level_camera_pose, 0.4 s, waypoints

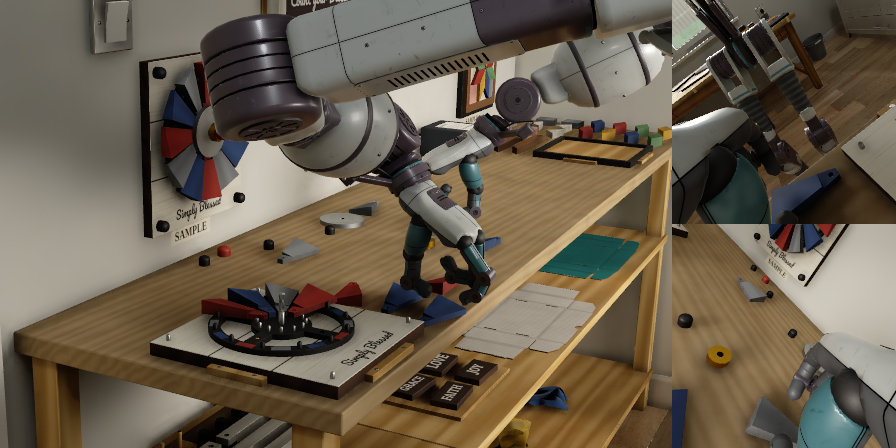R 200 509 1896, -7 100 -1, -100 -7 -3, 26, tips 24 26 134, 25 90 135, 9 54 92. L 167 511 1460, 5 100 -3, -81 6 58, 28, tips 24 -25 133, 25 -91 135, 9 -54 93. Base. Camera 531, 1 27 96, 100 -2 0
R550627724493600499400493497026t500500500i500500500m500500500 L542628615505600497419506558028t500500500i500500500m500500500 B500500500

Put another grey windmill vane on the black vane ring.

R550632723493600500400493498026t500499500i500500501 L541632614505600496419506558028
